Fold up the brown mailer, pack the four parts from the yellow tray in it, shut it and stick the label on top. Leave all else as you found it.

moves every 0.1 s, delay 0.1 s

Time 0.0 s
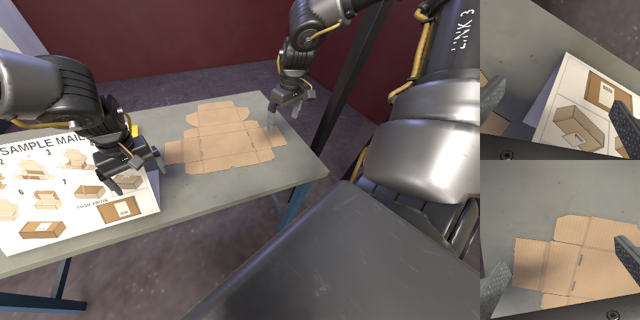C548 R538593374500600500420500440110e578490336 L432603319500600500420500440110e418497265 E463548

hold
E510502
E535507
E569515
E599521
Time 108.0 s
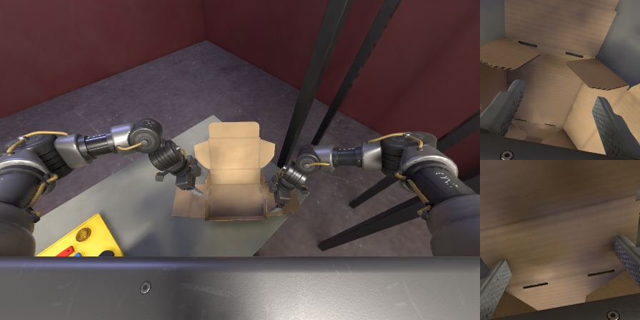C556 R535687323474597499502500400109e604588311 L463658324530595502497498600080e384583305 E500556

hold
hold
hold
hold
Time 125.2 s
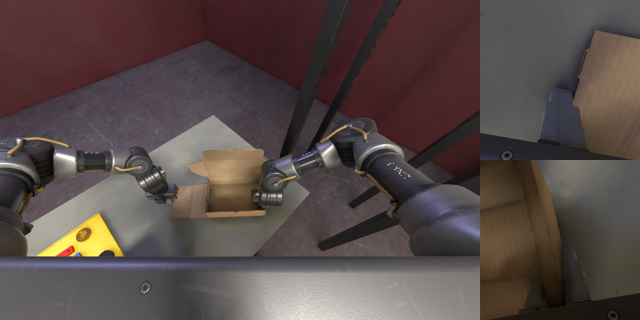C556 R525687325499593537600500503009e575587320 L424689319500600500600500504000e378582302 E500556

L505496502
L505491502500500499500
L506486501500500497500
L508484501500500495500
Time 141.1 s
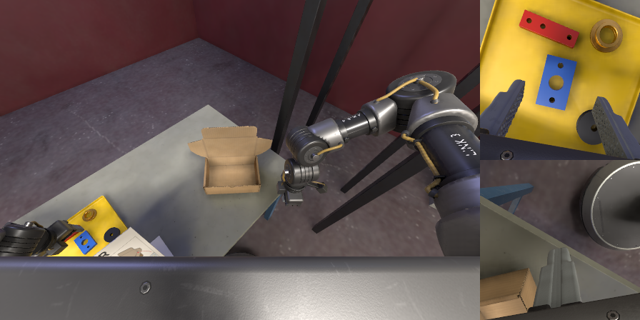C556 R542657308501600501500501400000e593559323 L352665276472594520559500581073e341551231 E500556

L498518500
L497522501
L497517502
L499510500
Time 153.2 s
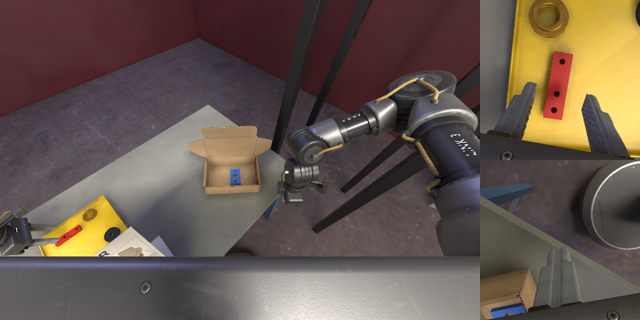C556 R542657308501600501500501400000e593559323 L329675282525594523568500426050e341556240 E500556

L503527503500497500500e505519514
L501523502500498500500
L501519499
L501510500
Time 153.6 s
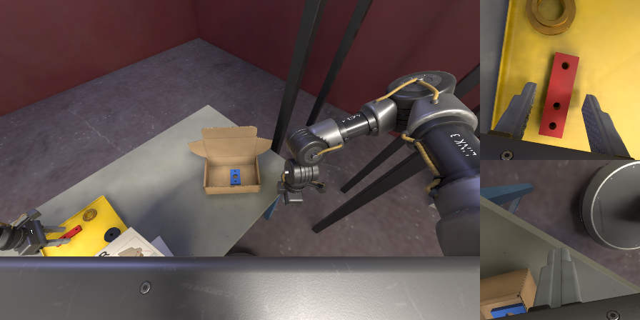C556 R543657308501600501500501400000e594559323 L330685283525594524570500429050e343563246 E500556

hold
hold
L500500500500500500460
L499500500500500500460
L500500500500500500460
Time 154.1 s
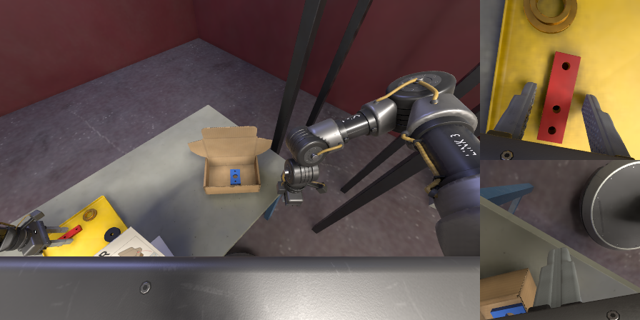C556 R543657308501600501500501400000e593559323 L331687283524594524570500429050e343565247 E500556

L500500500500500500462
hold
hold
hold
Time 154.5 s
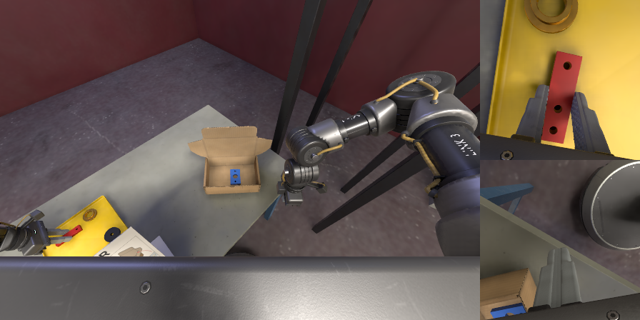C556 R543657308501600501500501400000e593559323 L330687283525594524570500429025e343566247 E500556

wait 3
L500483500
L502467501
L510453506500498500500
L524453512500496500500
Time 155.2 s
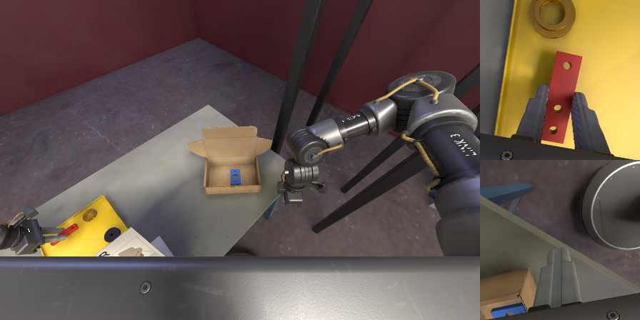C556 R543657308501600501500501400000e594559323 L331679283524594524571500429025e342561244 E500556

L537461521500494500500
L547474527500493500500
L552484531500491499500
L554488532500490499500
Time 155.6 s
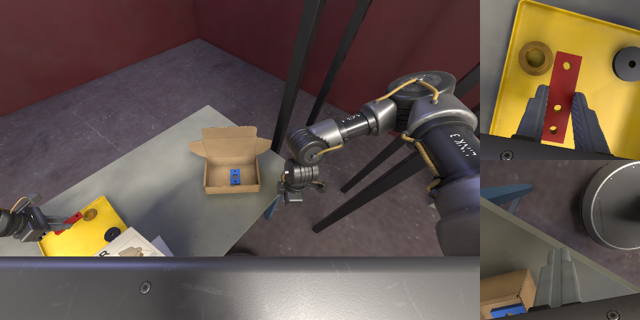C556 R542657309501600501500501400000e593559323 L345666292521594526576501436025e340551235 E500556

L554489531500490499500
L555489529500491500500
L556490527500491500500
L557492526500491500500
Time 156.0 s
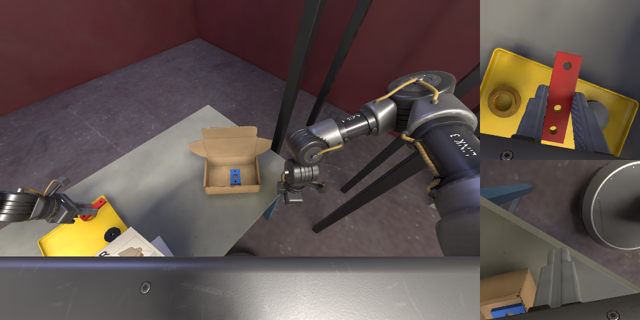C556 R543657308501600501500501400000e593559323 L366662303518594529584500446025e341553239 E500556

L558495524500491499500
L559497523500492499500
L560498520500492500500e511515546
L561499518500492500500
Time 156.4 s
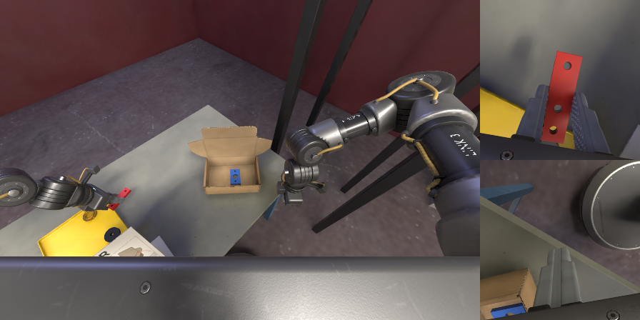C556 R543657308501600501500501400000e593559323 L388660312515594531590500456025e343558250 E500556

L561499517500491500500
L560501516500491500500
L561501517500491500500
L561500518500492500500e542517566
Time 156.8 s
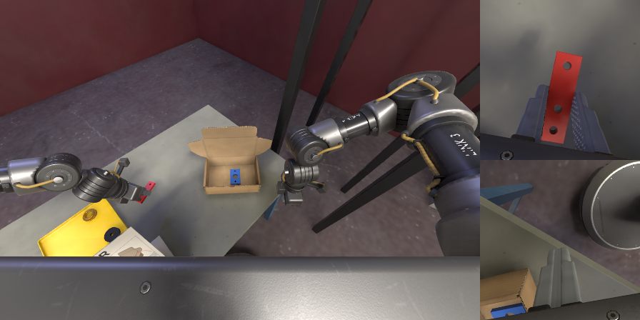C556 R543657308501600501500501400000e593559323 L411660319511594532594500467025e350564271 E500556

L560500519500491500500e550513568
L559500519500491500500e557509566
L559500520500491500500
L559499521500491500500
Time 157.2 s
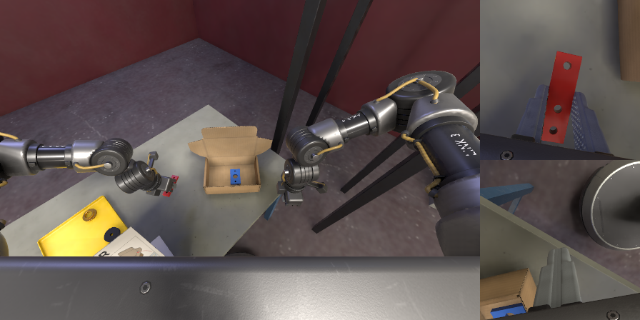C556 R543657308501600501500501400000e593559323 L434660326508594534598500478025e368570296 E500556

L559499522500491501500
L559499523500491501500
L559499523500490500500e572500535
L558500523500490500500e573492530
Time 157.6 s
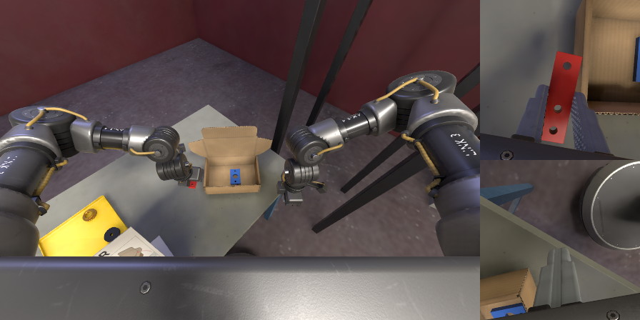C556 R543657308501600501500501400000e593559323 L457660335503594534599500490025e394572315 E500556

L557500523500491500500e571491523
L555504523500492500500e566498515
L540522519500494500500e547514504
L524541516501496500500e528532494
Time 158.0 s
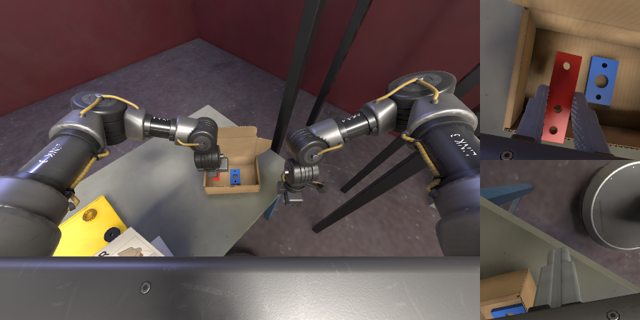C556 R542657308501600501500501400000e593559323 L478661344499594534600500502025e421570324 E500556

L508552512
L501551509
L498542505
L498532502500500499510
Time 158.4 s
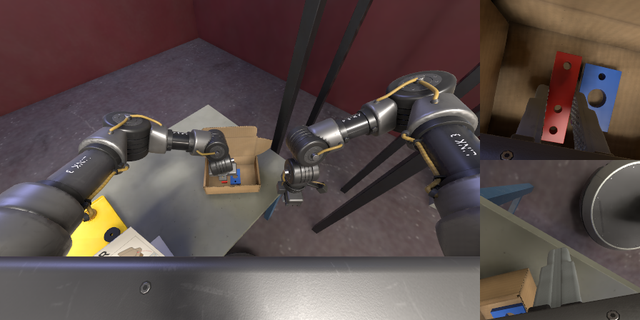C556 R543657308501600501500501400000e594559323 L483680348498594534600501505025e430582321 E500556

L499518500500500499507
hold
hold
hold
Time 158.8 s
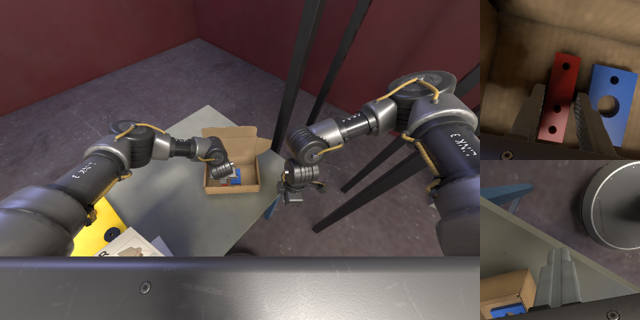C556 R542657308501600501500501400000e593559323 L483686349499594534600500505032e430588319 E500556

hold
L500498499
L500484499
L500467500
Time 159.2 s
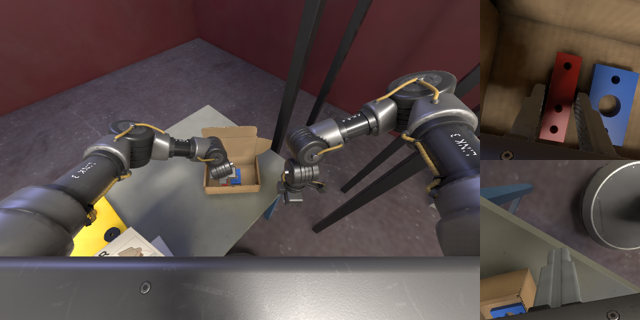C556 R542657308501600501500501400000e593559323 L482686348499594534600500505032e430588319 E500556

L499451500
L494445497500502501540
L480454488500507501540
L464470479500512500540
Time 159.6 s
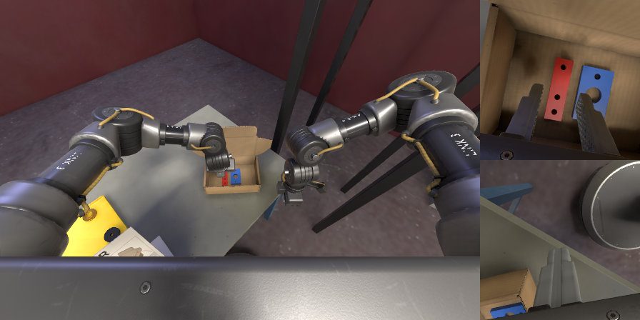C556 R542657308501600501500501400000e593559323 L481668348499594535600500503044e427579323 E500556

L451488472499516500529
L445496469499518500500e432491482
L444500468500519500500e430493474
L446500467500519500500
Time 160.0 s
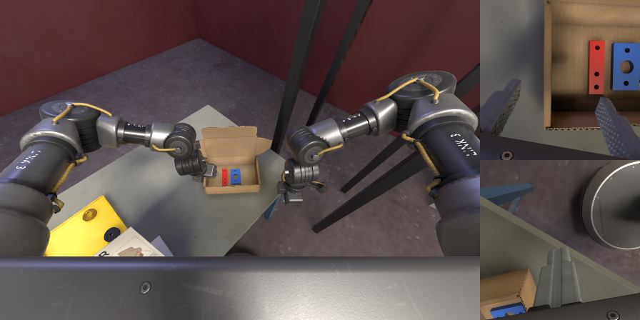C556 R543657308501600501500501400000e594559323 L463662337506594534598500482080e406573320 E500556

L447501467500518500500
L447501467499518500500
L445501469499518500500
L444500472500518500500
